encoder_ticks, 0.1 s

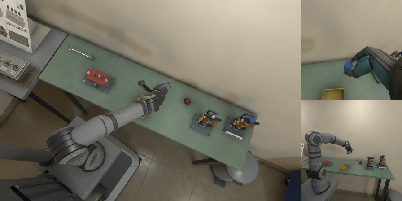R joints -10 -3 -32 119 36 26 -11, 491 -85 200, 23 41 -88, 87 -49 0, 11, tips 13 22 105, 13 54 105, 6 37 53. Torso joints 532. Base. Camera 138 -218 1084, 29 13 -95, 58 -81 6
1929,2009,1683,3403,2463,2348,1928,11,13,22,105,13,54,105,6,37,53,532,0,0,2048

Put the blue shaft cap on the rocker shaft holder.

1985,2087,1624,3317,2556,2414,1836,0,14,32,102,15,44,102,6,37,53,532,0,0,2048
